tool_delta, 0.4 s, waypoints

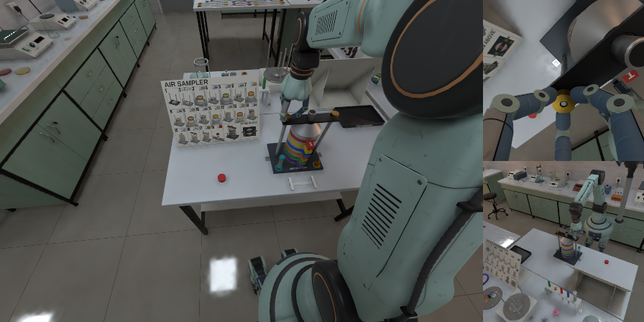R 163 415 475, -1 100 1, 38 1 -92, 19, tips 0 -17 146, 15 8 145, -17 9 146. Base. Head -12 56. Camera 679, 0 83 56, 100 0 0

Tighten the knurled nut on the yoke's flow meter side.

R500501499499500487510t500494500i505503500m495503500 B500500500
